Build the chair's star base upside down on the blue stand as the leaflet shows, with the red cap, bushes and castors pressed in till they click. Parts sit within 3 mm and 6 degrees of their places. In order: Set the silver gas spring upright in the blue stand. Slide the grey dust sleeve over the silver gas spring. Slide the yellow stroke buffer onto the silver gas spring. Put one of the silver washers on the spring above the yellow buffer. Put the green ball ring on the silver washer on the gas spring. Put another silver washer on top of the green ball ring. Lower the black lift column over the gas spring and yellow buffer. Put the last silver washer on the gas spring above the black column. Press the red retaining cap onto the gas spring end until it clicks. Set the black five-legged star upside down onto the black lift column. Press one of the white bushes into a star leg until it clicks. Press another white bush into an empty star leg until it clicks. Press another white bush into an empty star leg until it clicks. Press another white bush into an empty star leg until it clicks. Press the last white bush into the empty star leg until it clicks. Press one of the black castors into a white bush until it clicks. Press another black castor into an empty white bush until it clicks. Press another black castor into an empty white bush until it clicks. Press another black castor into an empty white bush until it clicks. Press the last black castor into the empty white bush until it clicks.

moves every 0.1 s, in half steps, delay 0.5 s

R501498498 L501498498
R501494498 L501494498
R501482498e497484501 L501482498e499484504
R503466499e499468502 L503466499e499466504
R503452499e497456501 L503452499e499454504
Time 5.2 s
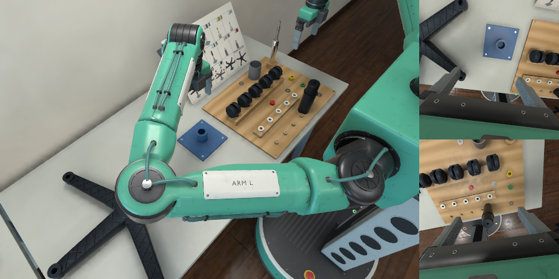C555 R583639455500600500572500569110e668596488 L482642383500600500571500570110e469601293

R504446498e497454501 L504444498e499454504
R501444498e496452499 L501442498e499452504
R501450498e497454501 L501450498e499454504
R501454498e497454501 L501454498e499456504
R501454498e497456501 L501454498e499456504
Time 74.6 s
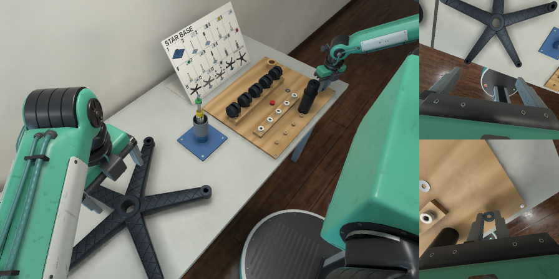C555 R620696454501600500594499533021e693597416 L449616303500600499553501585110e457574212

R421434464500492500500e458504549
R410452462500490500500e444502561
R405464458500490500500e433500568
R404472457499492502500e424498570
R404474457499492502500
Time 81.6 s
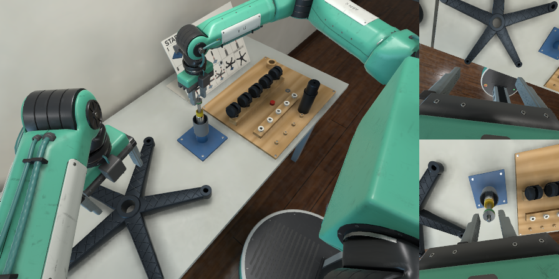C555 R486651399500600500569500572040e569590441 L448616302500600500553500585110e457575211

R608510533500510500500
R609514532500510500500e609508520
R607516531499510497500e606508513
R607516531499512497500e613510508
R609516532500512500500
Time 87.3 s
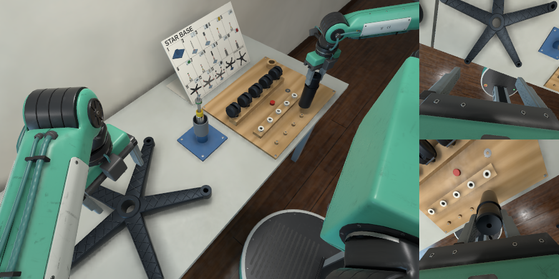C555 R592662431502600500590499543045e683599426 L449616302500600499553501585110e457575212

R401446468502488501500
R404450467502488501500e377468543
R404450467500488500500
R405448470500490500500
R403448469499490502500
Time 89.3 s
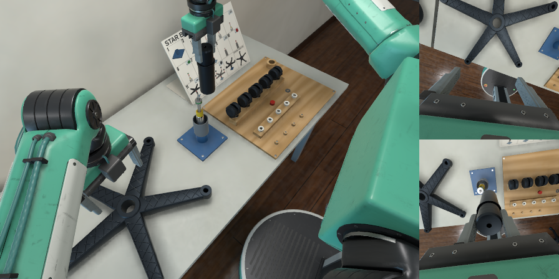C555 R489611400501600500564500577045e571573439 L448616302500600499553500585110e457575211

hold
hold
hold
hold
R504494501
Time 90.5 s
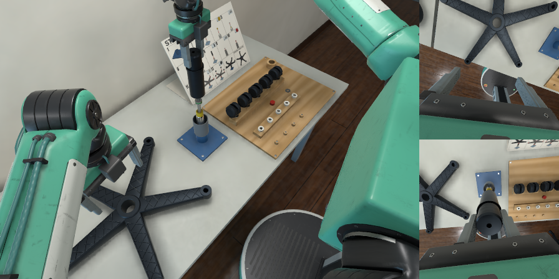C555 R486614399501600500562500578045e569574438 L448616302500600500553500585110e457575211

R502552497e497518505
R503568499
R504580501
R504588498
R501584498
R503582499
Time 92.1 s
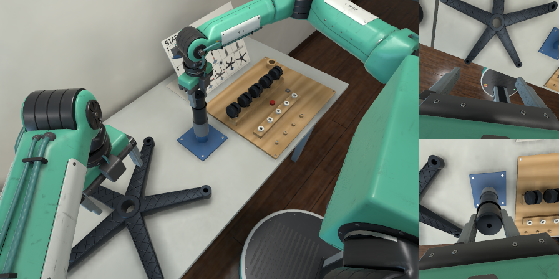C555 R486656399501600500562499578045e568594441 L448616302500600500553500585110e457574211

hold
hold
R503496499
hold
hold
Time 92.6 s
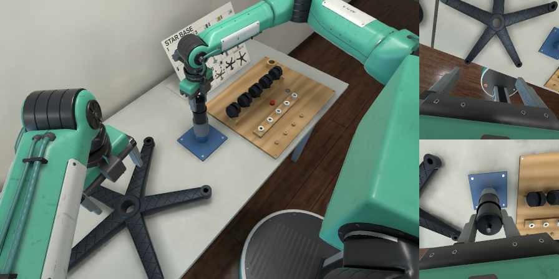C555 R486660399500600501562499578045e568595441 L448616302500600500553500585110e457574211

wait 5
R503498499500500500512
hold
hold
hold
R503494499
R503470499
R504444501
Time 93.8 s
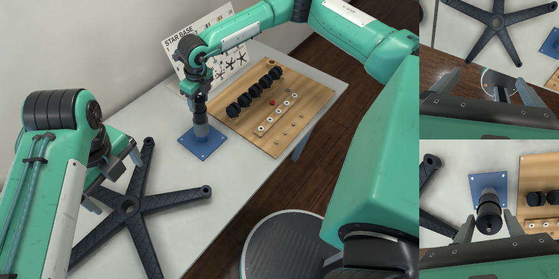C555 R486660399501600500562499578057e568595441 L448616302500600500553500585110e457574211

R514426507500504500500
R529428517500506500485
R555456537500508500500
R578492549500510500500
R589518557500510500500
R589532557500510500500
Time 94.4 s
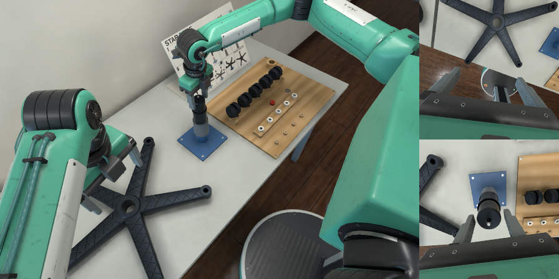C555 R486653399501600501562499578057e569591441 L448616302500600500553500585110e457574211

R586542555500510500500e594514525
R584546551500510500500
R582546550500510500500
R584548551501510498500
R584548554501512498500
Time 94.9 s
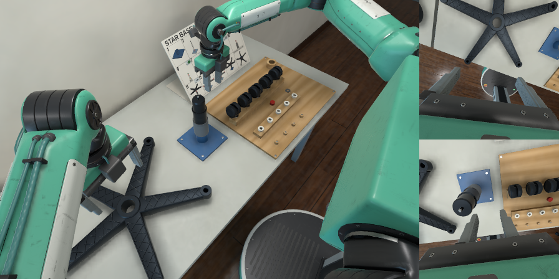C555 R503648410500600501569499573042e590591449 L448616302500600500553500585110e457574211

R584546554498512499500
R585546552500510500500
R584546551500510500500
R582546550500510500500
R583546553500510500500
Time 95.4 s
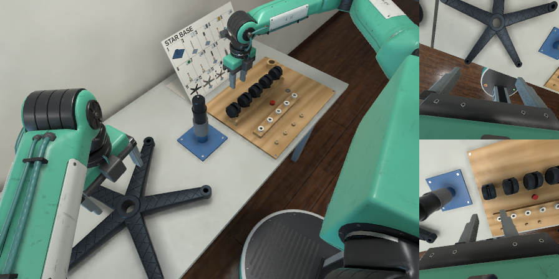C555 R525660424500600501575499566042e615596453 L448616302500600500553500585110e457574211

R581546552500510500500
R584546551501510498500
R582544550501510498500
R581546552500510500500
R581550552500510500500
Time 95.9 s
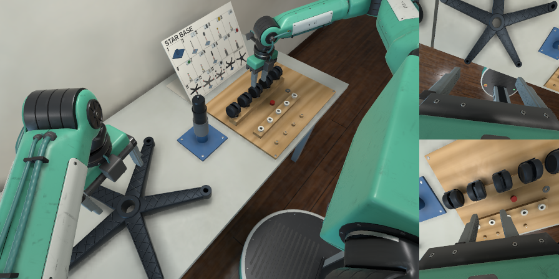C555 R547673439501600500581499558042e639600449 L448616302500600500553500585110e457574211

R580552549500510500500
R576556548500512500500
R566558542502510501500
R544554527503508499500
R523544513
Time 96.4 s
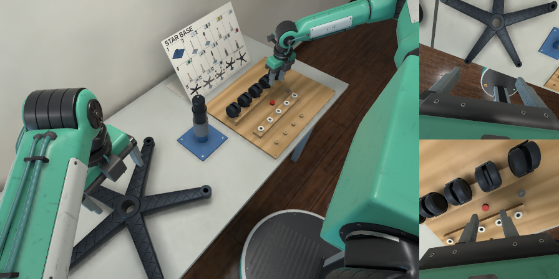C555 R567685451501600500586499551042e654600445 L448616302500600500553500585110e457574211

R506524502
R501506498500500500500
hold
hold
hold
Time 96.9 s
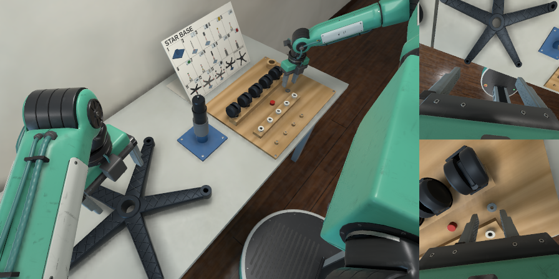C555 R585700463501600500590499543042e662599441 L449616302500600499553501585110e457574211

hold
R498496496
R496496495
hold
hold
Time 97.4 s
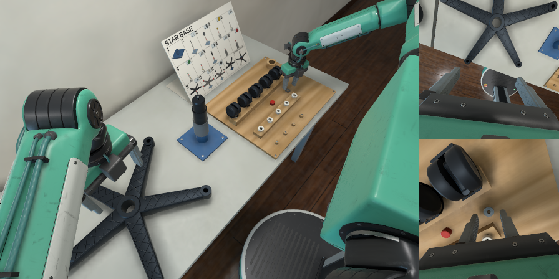C555 R586703464501600500590499543042e661600441 L449616302500600499553501585110e457574211

hold
R504516498
R506532499
R504532498
R501522498
hold
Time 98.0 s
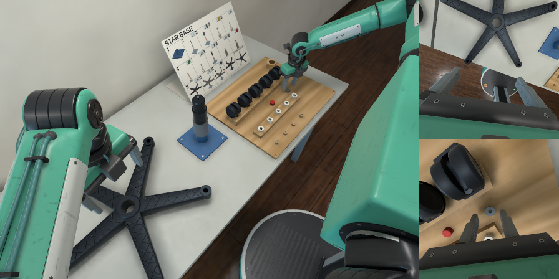C555 R585703463501600500590499543042e661600441 L448616302500600499553501585110e457574211

R501500498
R501500498500502500460
R501500498500502500460
R501500498500500500461
hold
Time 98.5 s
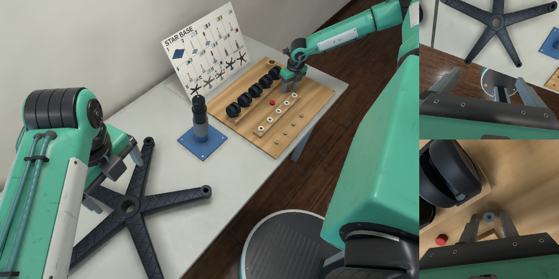C555 R586709463501600500590499543042e659601442 L448616302500600499553500585110e457574211

hold
hold
R494474494500498500500
R484446487500494500500
R463428473500492500500
R441426458500490500500
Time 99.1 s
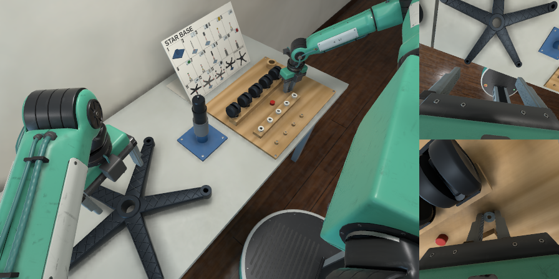C555 R586709463501600500591499542022e659601442 L448616302500600499553500585110e457574211

R425428450500488500500e463498519
R419436446500488500500e453496524
R417442444500488500500
R420446444500488500500
R417446444500488500500
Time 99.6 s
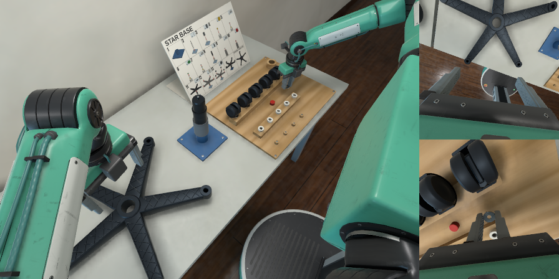C555 R578696458501600500588499547022e659600442 L449616302500600499553501585110e457574211

R415446443500488500500
R417448444500490500500
R417448444499490502500e413486519
R417448444499488502500e406484514
R417446444500488500500
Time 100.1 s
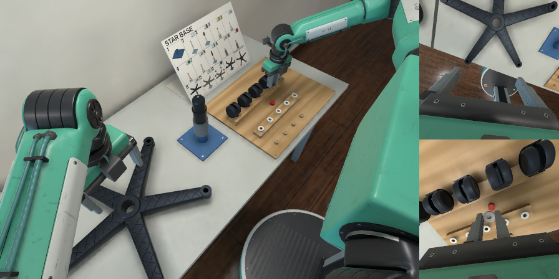C555 R556681444501600501582499557022e644600448 L448616302500600499553501585110e457574211

R418448443500488500500
R417446444500488500500
R419446446500488500500
R417448444500488500500
R417448444499488502500e400474484
